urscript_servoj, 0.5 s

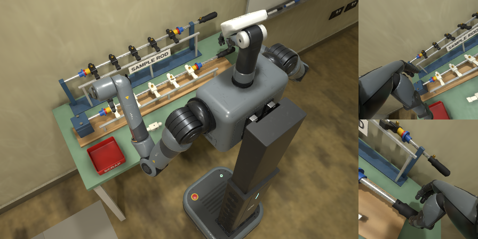R joints -2 43 -6 98 30 -54 20, 543 -438 136, 0 0 -100, 99 -12 0, 46, tips 16 16 124, 26 78 124, 6 78 125, -13 41 66. L joints 8 20 13 137 24 -109 8, 469 336 372, 0 0 -100, -100 0 0, 96, tips 17 13 122, 29 -106 123, 6 -107 125, -18 -107 121. Torso joints 834. Base. Camera -332 512 1390, 44 -30 -85, -61 -79 -4
servoj([-0.0420, 0.7542, -0.1130, 1.7110, 0.5256, -0.9381, 0.3560]) # right
rq_move(133) # right
set_thumb([0.016, 0.016, 0.124]) # right
set_index([0.026, 0.078, 0.124]) # right
set_middle([0.006, 0.078, 0.125]) # right
set_ring([-0.013, 0.041, 0.066]) # right
servoj([0.1472, 0.3574, 0.2227, 2.3830, 0.4165, -1.8969, 0.1462]) # left
rq_move(0) # left
set_thumb([0.017, 0.013, 0.122]) # left
set_index([0.029, -0.106, 0.123]) # left
set_middle([0.006, -0.107, 0.125]) # left
set_ring([-0.018, -0.107, 0.121]) # left
set_torso([0.834])
set_base([0.000, 0.000, 0.0000])

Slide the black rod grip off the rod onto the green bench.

servoj([-0.0285, 0.7050, -0.1544, 1.5990, 0.4897, -0.8411, 0.3334]) # right
rq_move(143) # right
set_thumb([0.016, 0.020, 0.124]) # right
set_index([0.026, 0.076, 0.124]) # right
set_middle([0.006, 0.075, 0.125]) # right
set_ring([-0.013, 0.040, 0.067]) # right
set_base([0.000, 0.000, -0.0001])
